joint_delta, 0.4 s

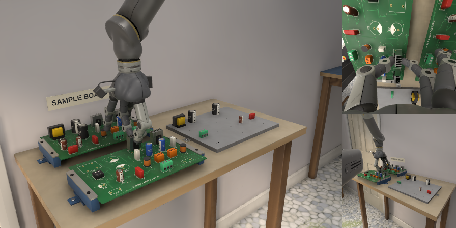R joints -7 51 -17 90 7 49 7, 665 -62 73, 1 -1 -100, 77 -63 1, 14, tips 0 -22 175, 30 99 175, 0 15 177, -30 94 177. Torso joints 850. Base. Camera 395 658 404, 21 -92 -34, -98 -21 -2

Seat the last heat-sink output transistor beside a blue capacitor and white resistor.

R502506502499503494501487t500508497i500496501m500490496r500500500 B500500500
